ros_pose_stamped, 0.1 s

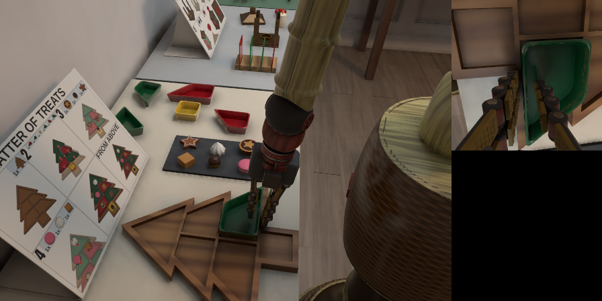R 371 146 830, 12 3 -99, 96 25 12, 20. Camera 226 685 1481, 30 -70 -65, -92 -40 1
pose: {position: {x: 0.3714, y: 0.1458, z: 0.8300}, orientation: {x: 0.610, y: 0.790, z: 0.046, w: 0.039}}
gripper: {position: 0.0200}

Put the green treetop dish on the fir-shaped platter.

pose: {position: {x: 0.3906, y: 0.1368, z: 0.8639}, orientation: {x: 0.603, y: 0.795, z: 0.046, w: 0.039}}
